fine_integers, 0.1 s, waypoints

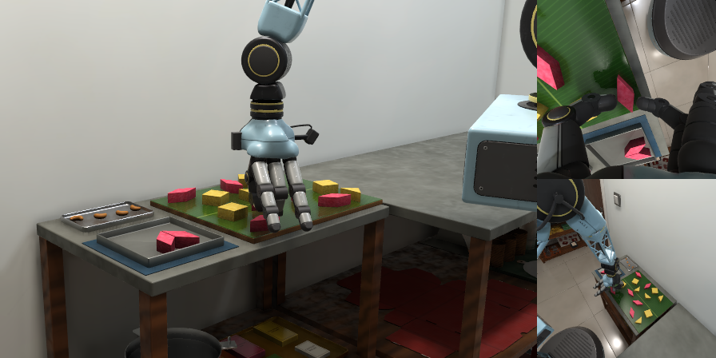R 560 -138 823, -2 3 -100, -69 72 4, 30, tips 0 -27 158, 30 119 162, 0 26 160, -30 125 157. Camera 99 906 1174, 39 -89 -24, -91 -41 2
55973,-13810,82339,11678,-29022,-535,2955,0,-2728,15807,3034,11907,16193,0,2556,15984,-3034,12458,15703

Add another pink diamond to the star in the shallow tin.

55950,-13812,81496,11589,-28993,-416,3057,0,-2761,15826,3034,12355,15772,0,2518,16067,-3034,12449,15712
